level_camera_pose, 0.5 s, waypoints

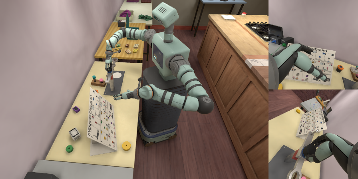R -219 737 1009, 0 100 1, -30 1 -95, 35, tips 14 17 104, 18 63 105, 3 64 105. L -88 660 633, -46 57 68, 83 2 55, 81, tips 13 10 103, 18 -89 104, 3 -89 105. Base. Camera 1762, -1 70 71, 100 1 0
R445684502500600501470501405035t500500500i500500500m500500500 L478665408454557568583502555081t500500500i500500500m500500500 B500500500

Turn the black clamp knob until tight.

R445684502501600500401501485020t500512497i499491498m501495499
